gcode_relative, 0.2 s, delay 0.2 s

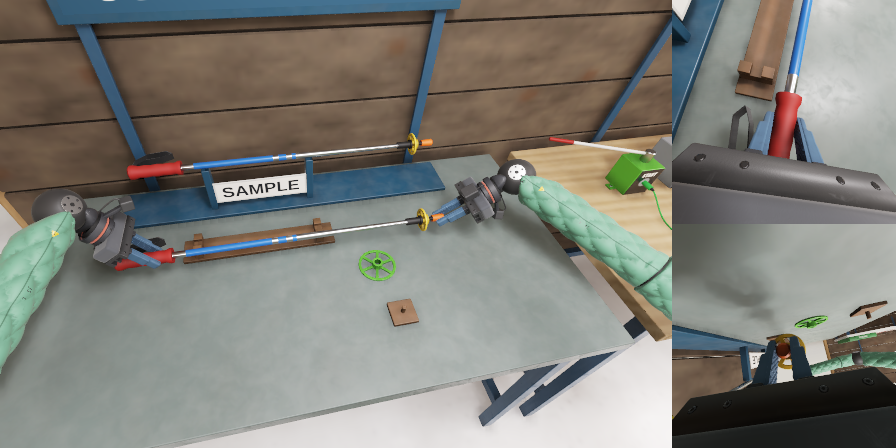R 902 26 74, -20 80 -56, -97 -25 0, 18. L 723 711 76, 14 -55 -82, -97 -25 0, 29. Base. Camera 217 292 783, 67 0 -74, 5 -100 3

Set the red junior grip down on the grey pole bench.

T1 G91 G1 X-37.6 Y-9.3 Z1.5 A0.0 B0.0 C0.0 S0.0
T2 G91 G1 X-37.6 Y-10.5 Z-0.1 A-0.4 B0.2 C0.0 S0.0
